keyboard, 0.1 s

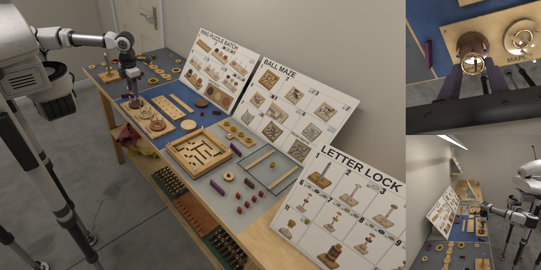R -296 600 979, 0 100 -1, 62 0 -78, 38. Base. Camera 696, 3 66 75, 100 -4 0

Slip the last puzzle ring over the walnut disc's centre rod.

> f7 x10
